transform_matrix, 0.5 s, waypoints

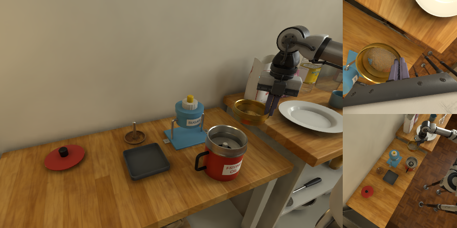R 552 -326 154, 0 0 -100, -87 -50 -1, 3. Camera 299 270 474, 68 -52 -52, -60 -80 3
matrix: 0.497 -0.867 0.004 0.552 -0.868 -0.497 0.005 -0.326 -0.002 -0.006 -1.000 0.154; gripper: 0.003

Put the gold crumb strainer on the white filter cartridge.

matrix: 0.506 -0.863 0.004 0.531 -0.863 -0.506 0.005 -0.219 -0.002 -0.006 -1.000 0.209; gripper: 0.000
